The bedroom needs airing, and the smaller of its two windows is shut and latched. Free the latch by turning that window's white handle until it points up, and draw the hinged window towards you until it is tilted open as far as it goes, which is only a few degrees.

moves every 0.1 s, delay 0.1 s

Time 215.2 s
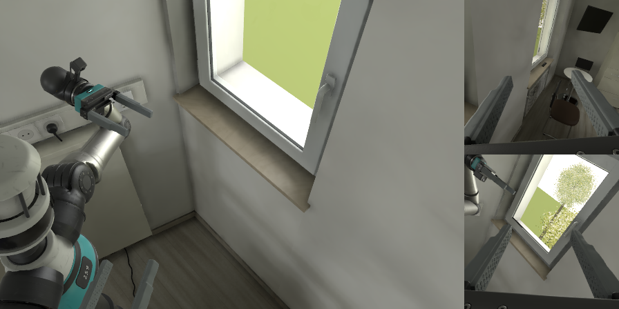C554 R458646303518507598590459486080e452708231 L445662388588509453457472414080e409719434

hold
R500502500 L500502500
R500507500e500508500 L500508500e500508500
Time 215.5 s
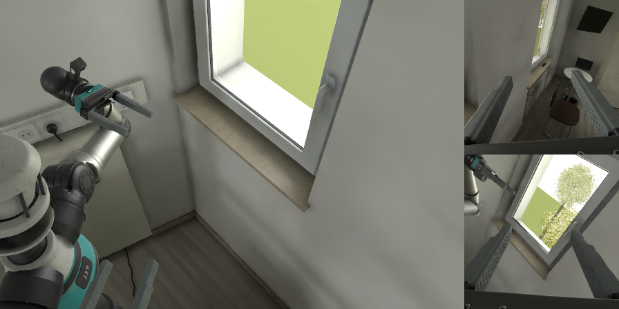C554 R458647303518507598590459486080e452708231 L445663388588509453457472414080e409720434

R500515500e500515500 L500515500e500515501
R500521500e500521500 L500521500e500521500
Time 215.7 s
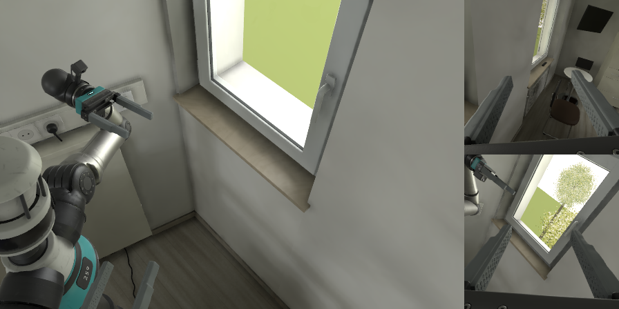C554 R458650303518507598590459486080e452711231 L445666388588509453457472414080e409723434

R500525500e499525500 L500525500e501525498
R500525500e499525500 L500525500e501525498
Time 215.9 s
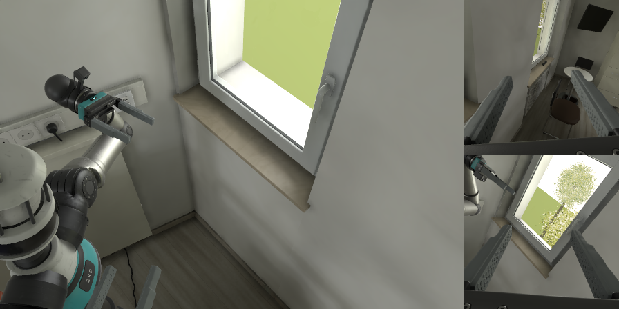C554 R458654303518507598590459486080e452714231 L445670388588509453457472414080e409726434

R500523500e499523500 L500523500e501523499
R500521500e500521500 L500521500e500520500
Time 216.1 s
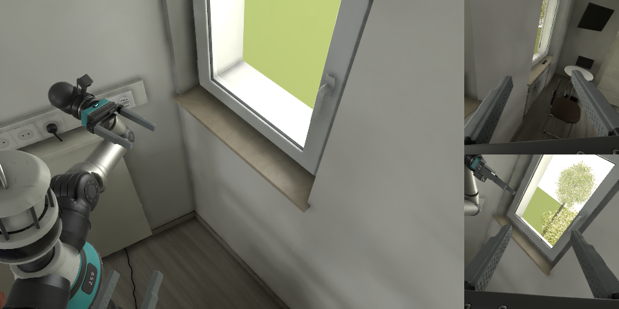C554 R458660303518507598590459486080e451722231 L445677388588509453457472414080e410734433

R500521500e500521500 L500521500e500521500
R500520500e500519500 L500519500e499519501
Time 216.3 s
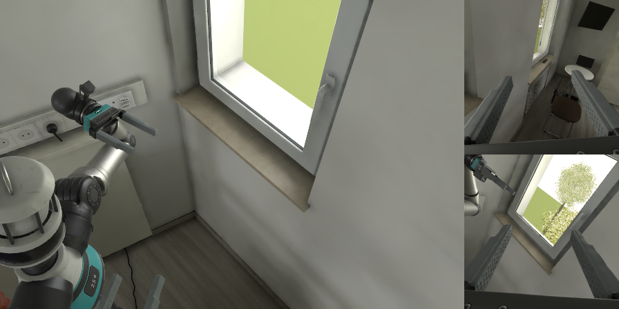C554 R458665303518507598590459486080e451727231 L445681388588509453457472414080e410739433

R500520500e500520500 L500520500e499520500
R500519500e500519500 L500519500e500519500
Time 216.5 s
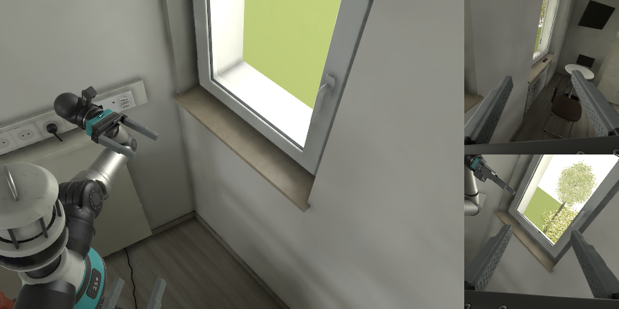C554 R458670303518507598590459486080e451731231 L445686388588509453457472414080e409743433

R500519500e500518500 L500519500e500518500
R500516500e501515500 L500516500e499515502
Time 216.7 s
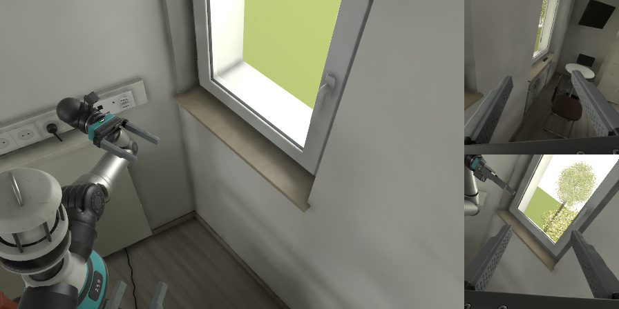C554 R458673303518507598590459486080e451733231 L445689388588509453457472414080e409745433

R500509500e502509500 L500509500e498509504
hold
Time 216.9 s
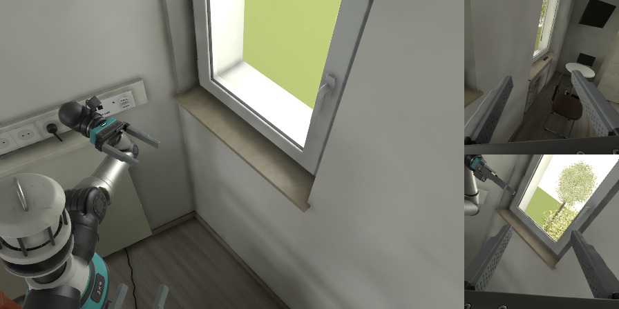C554 R458676303518507598590459486080e452737231 L445692388588509453457472414080e409749434

R500500500
hold
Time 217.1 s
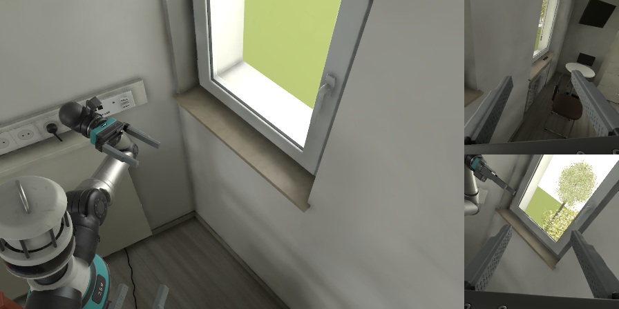C554 R458676303518507598590459486080e452737230 L445692388588509453457472414080e409749434

hold
hold
L512501502501497500500
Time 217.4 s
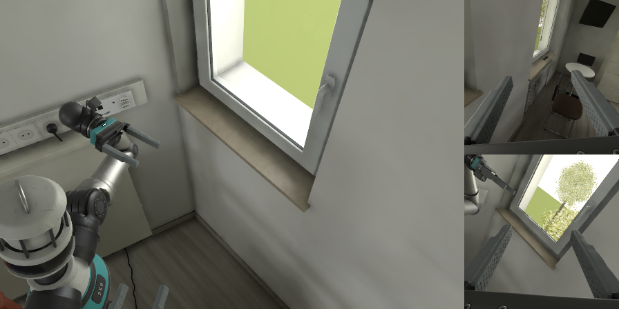C554 R458676303518507598590459486080e452737231 L445692388588509453457472414080e409749434

L527501505501494500496
L543500507502492500500
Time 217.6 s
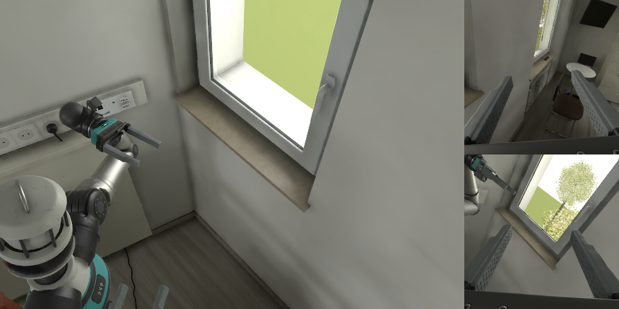C554 R458676303518507598590459486080e452737230 L447692388589510455459472413080e409749434

L554500509503489499497
L558500510503487499500
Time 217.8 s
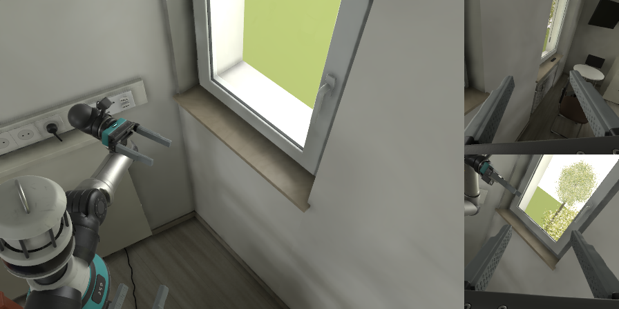C554 R458676303518507598590459486080e452737230 L459692390592510462466474410074e408749434

L559500511503486499500
L559500512503486499500
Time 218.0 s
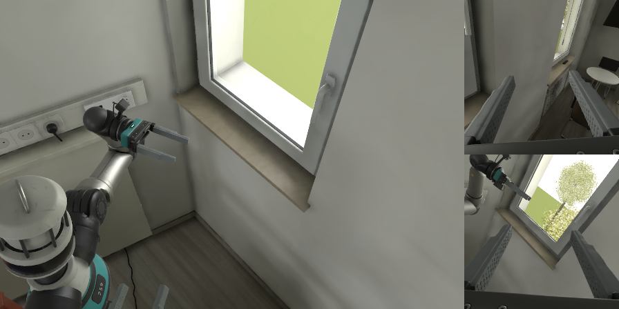C554 R458676303518507598590459486080e452737230 L468692392594511469472475407074e408748435

L558500513503485500496
L558499513504484500500
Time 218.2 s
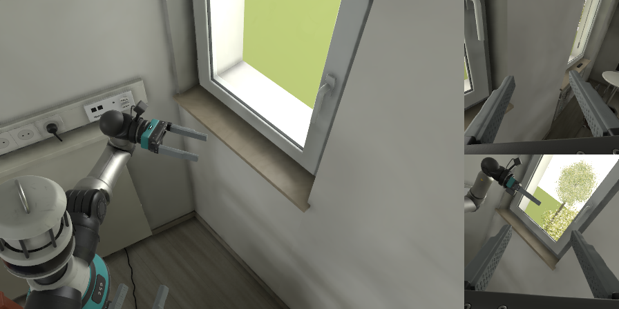C554 R458676303518507598590459486080e452737230 L481692395597511479482477404074e407744436

L557499513504484499500
L557500514504483499500
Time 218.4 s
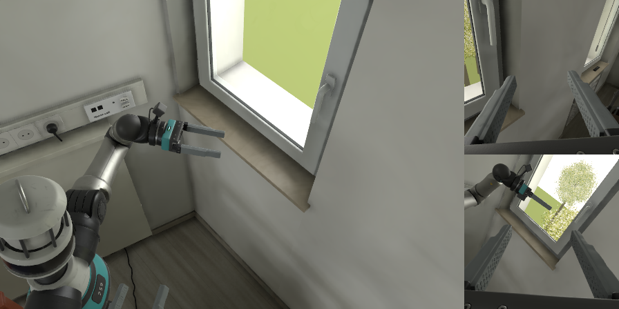C554 R458676303518507598590459486080e452737230 L494692398599512491493480402070e407735439

L557500516504482500496
L556500517505480500500e522421484
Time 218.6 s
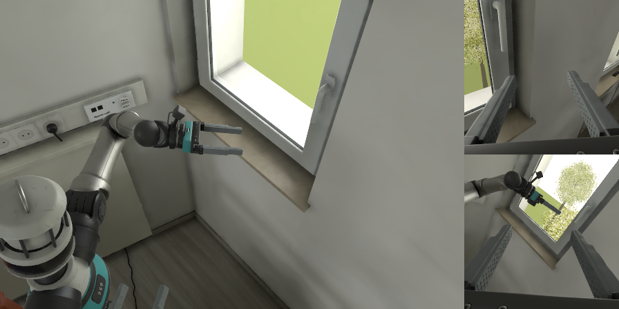C554 R458676303518507598590459486080e452737230 L506691401599512504506483402070e408721439

L555499518505478500500e535428473
L556500519505476501500
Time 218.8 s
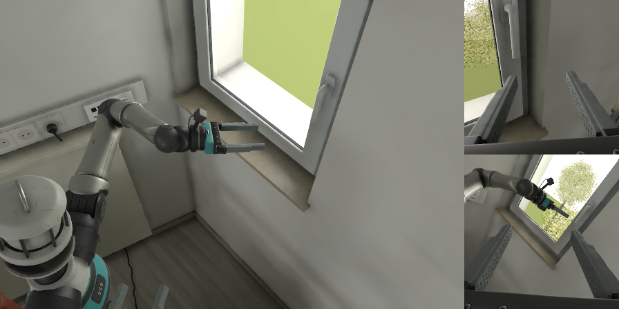C554 R458676303519507598590459486080e452737230 L518691405597512519521486403066e412704437

L553499522506473501496
L545499523507472501500
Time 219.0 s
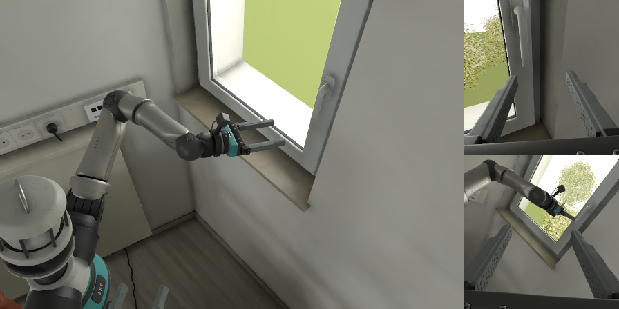C554 R458676303519507598590459486080e452737230 L530692410592512536538490408066e422690429

L535499521506472501500
L521499516504477500500
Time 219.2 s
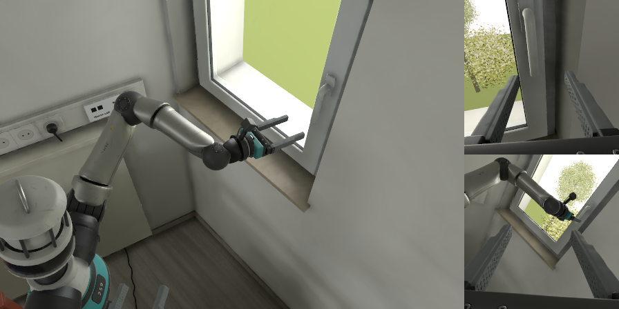C554 R458676303519507598590459486080e452737230 L541692415582511556556496417062e434682418

L510499510503485500500e526503475
L503499506502492500500e513505490
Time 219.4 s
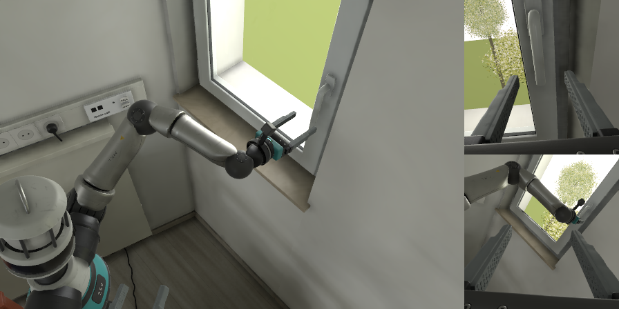C554 R458676302519507598590459486080e452737230 L546692419571510570570499429062e444680408

hold
hold
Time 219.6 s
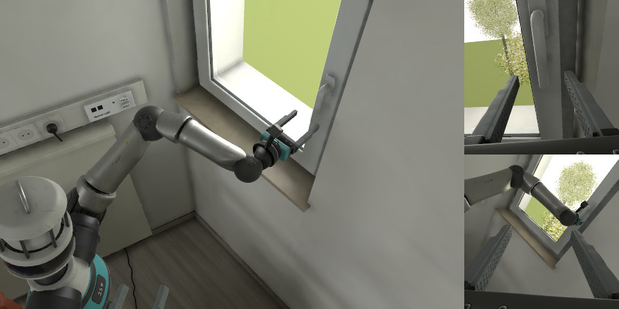C554 R458676303518507598590459486080e452737230 L547691421566508575575500434062e447681405

hold
L510502510
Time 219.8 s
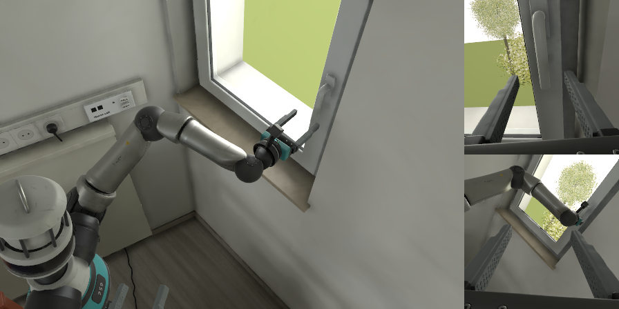C554 R458676303518507598590459486080e452737230 L547691421566508575575500434062e447681405

L520504521500500500488
L524505525
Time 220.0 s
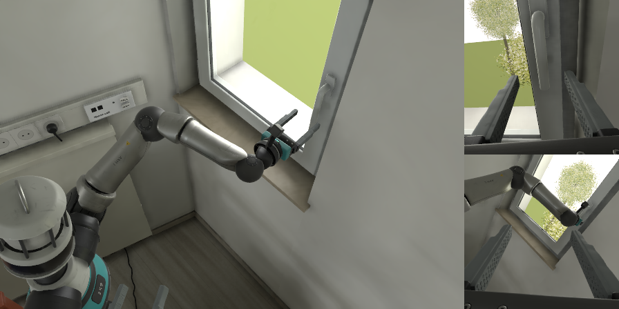C554 R458676302518507598590459486080e452737230 L548692422566508575575500434062e448682405

L522504522500500500479
L516502517
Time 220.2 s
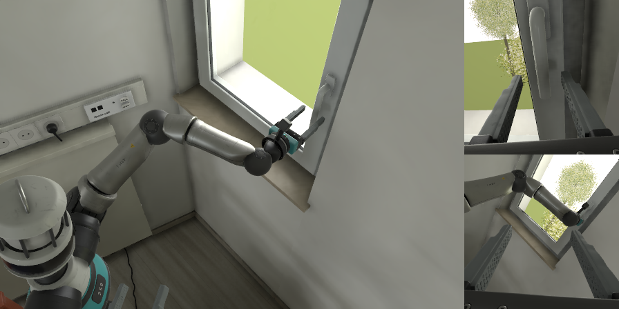C554 R458676303518507598590459486080e452737230 L554693428566509575575500434050e450684404

L511501512
L506500506
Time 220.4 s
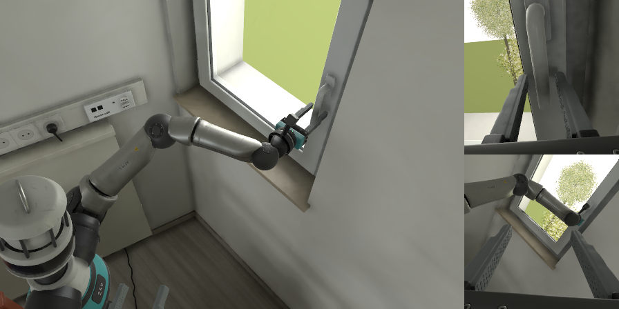C554 R458676303518507598590459486080e452737230 L557693432566509575575500434036e453686403

hold
hold
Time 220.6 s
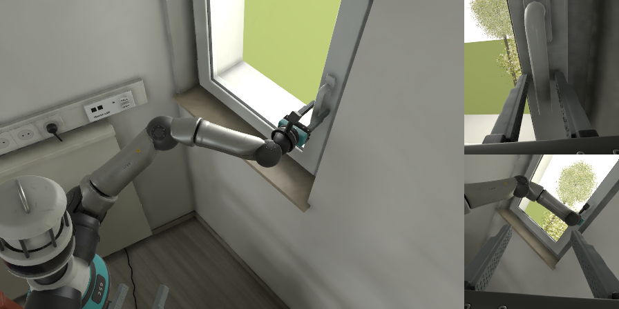C554 R458676303518507598590459486080e452737230 L559693434566509575575500434036e454687402

L499500500500500500464
hold
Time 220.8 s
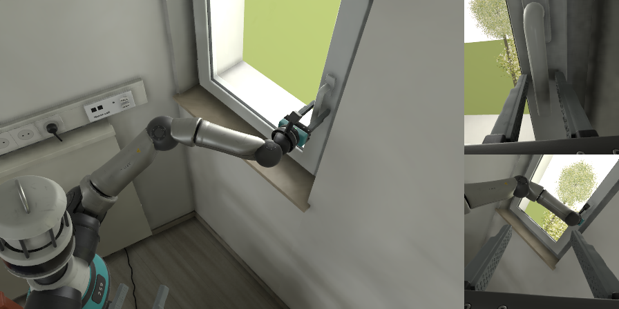C554 R458676303518507598590459486080e452737230 L559693433566509575575500434036e454687402

hold
hold
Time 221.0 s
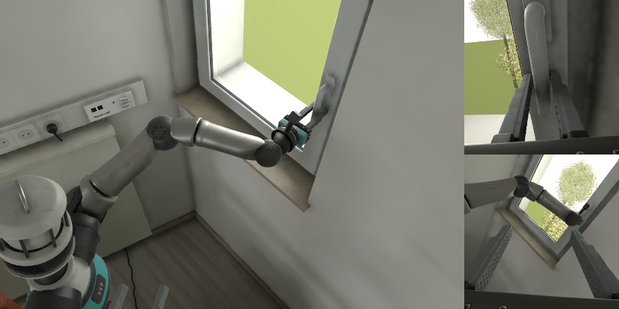C554 R458676303518507598590459486080e452737230 L559693434566509575575500434018e454687403

hold
hold
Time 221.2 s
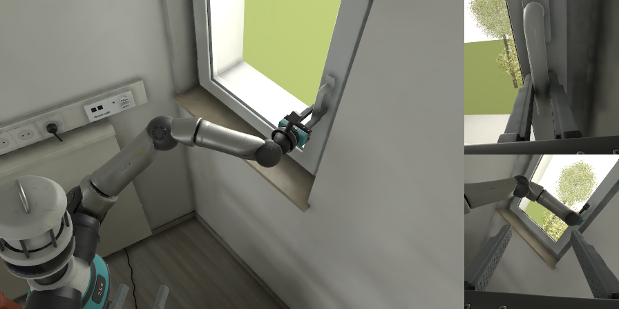C554 R458676303518507598590459486080e452737230 L559693434566509575575500434018e454687403

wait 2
L496499504505500505500
L492499509512500511500
L486496515520500518500
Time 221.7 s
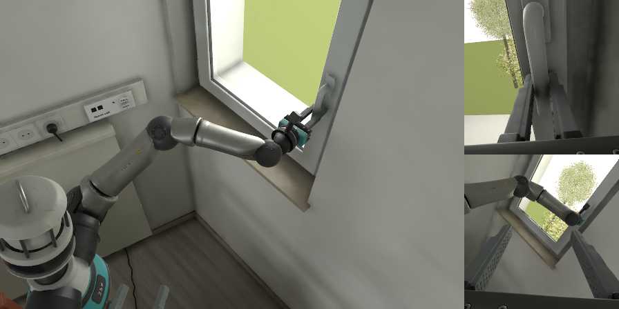C554 R458676303518507598590460486080e452737230 L559693434566509575575502434018e453687403

L480493521525499523500
L478489523528498525500
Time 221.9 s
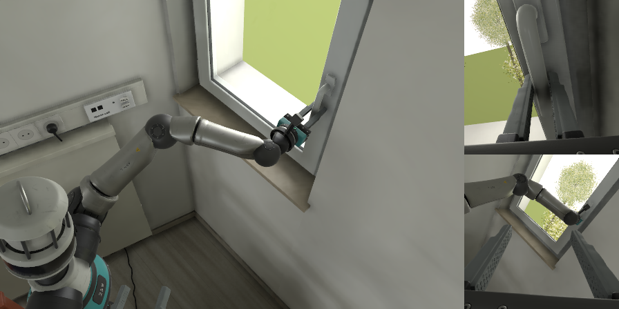C554 R459676302518507598590460486080e452737230 L557693436566506575572525435020e450685405

L479485523528498525500e485491510
L481481521528498525500e486496513
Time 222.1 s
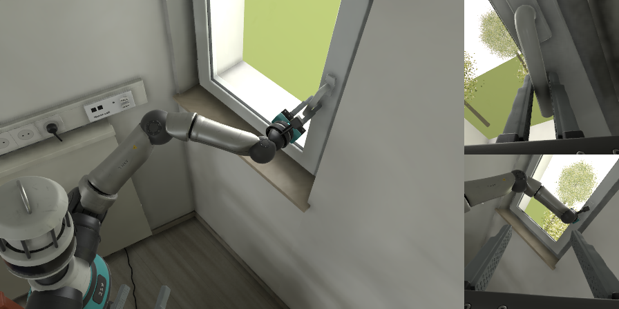C554 R459676302518507598590460486080e452737230 L554691439565503576565550442020e447683406

L482478520528498525500e486494510
L484474517528498525500e486490505
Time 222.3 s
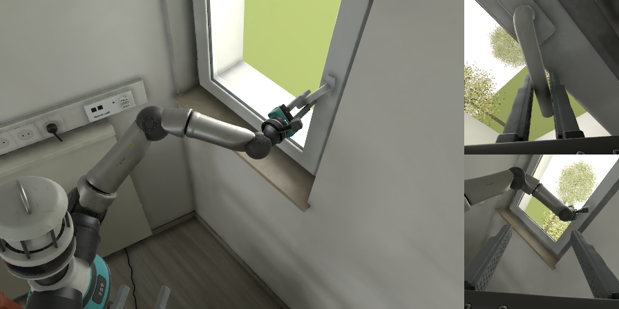C554 R459676302518507598590460486080e452737230 L551689442565501576557566451020e446683408

L486472515528498524500e487493505
L489469511528499524500e489492503
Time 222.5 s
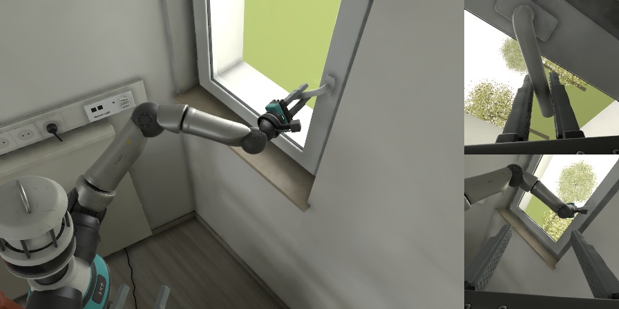C554 R459676302518507598590460486080e452737230 L549686444565499576543583465020e443681409

L492467508529499524500e491492501
L495466505529499524500e493492499
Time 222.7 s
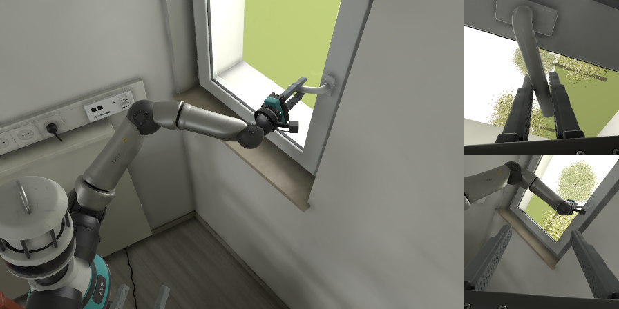C554 R458676303518507598590460486080e452737230 L547680447565495575522597487020e440679410

L498462502529499523500e495494498
L502461498529499523500e496494496
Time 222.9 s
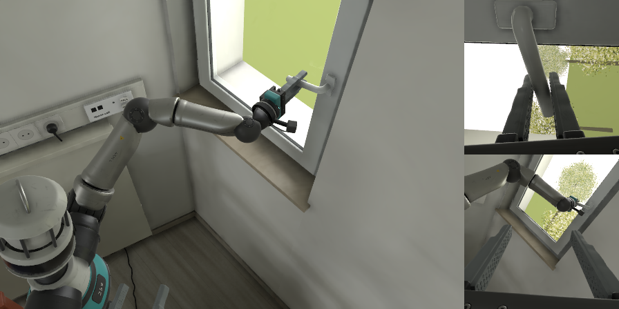C554 R458676303518507598590459486080e452737230 L546677447566494575509600501021e439679410

L505463495529500523500e500495496
L508466491528501523500e502496495
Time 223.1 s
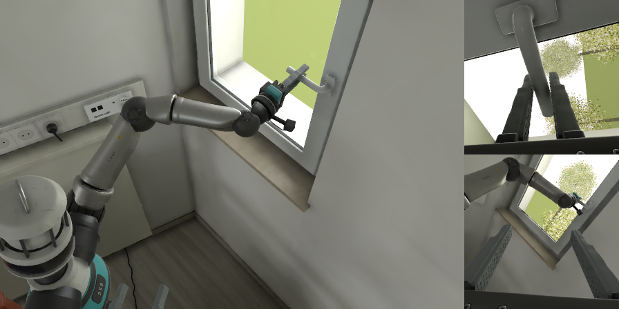C554 R458676303518507598590459486080e452737230 L546671448567492574490598520020e439678410

L511468488528501523500e504497492
L514470485529501523500e507498490
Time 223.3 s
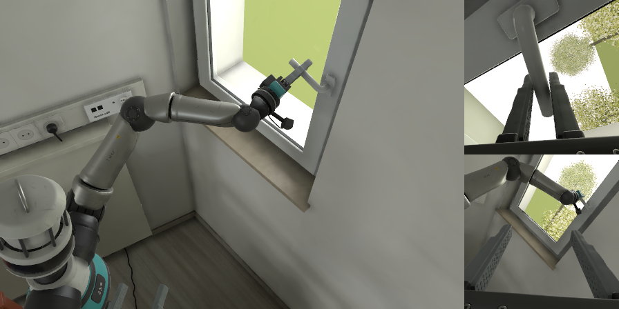C554 R458676303518507598590459486080e452737230 L547666447569490572474589537020e439677410

L516474483529501524500e509500491
L518477480529501524500e510501489
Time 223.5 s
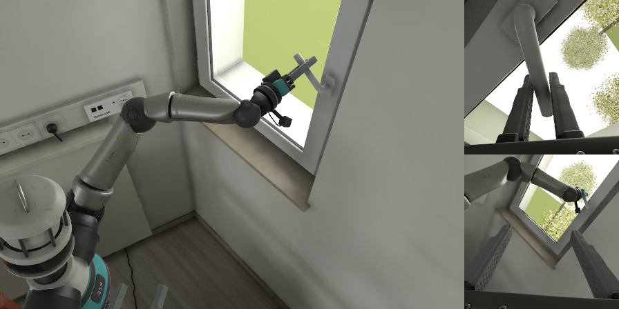C554 R458676303518507598590459486080e452737230 L548661445571490570459574553020e440677408

L520481479529501524500e512503487
L521485477529502524500e514502485
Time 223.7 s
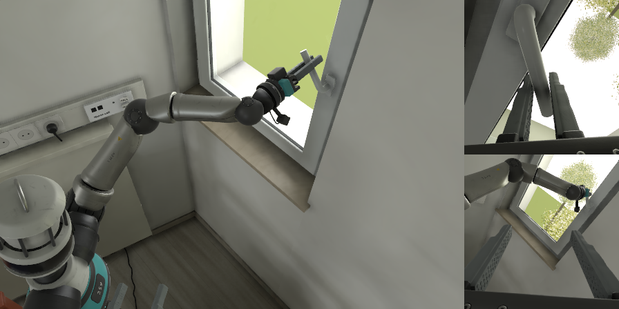C554 R458676303518507598590459486080e452737230 L551657442573490568447555565020e442677407

L522489476529501524500e514503483
L521493477526501522500e515506486
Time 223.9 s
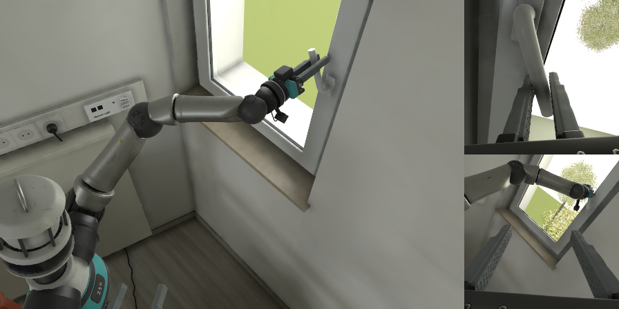C554 R457676303518507598590459486080e452737230 L554655439575490565440532574020e445678404

L519497479522501519500e515511490
L516499482518501514500e512511493
